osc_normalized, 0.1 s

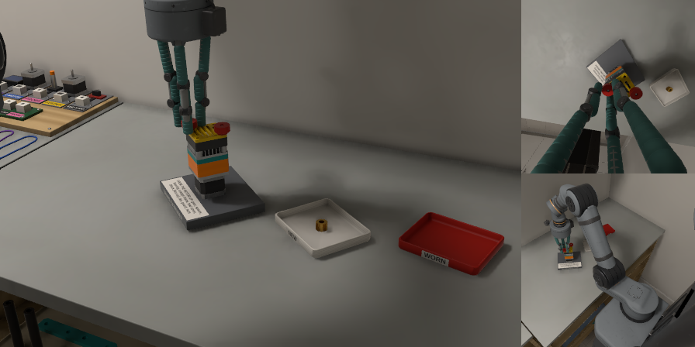R 578 -32 140, -1 0 -100, 84 -55 0, 24. Base. Camera -217 -584 535, 78 42 -46, 46 -89 -3

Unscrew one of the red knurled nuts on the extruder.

[0.000, 0.000, 0.000, 0.002, 0.000, 0.361, 0.77, 0.000, 0.000, 0.000]
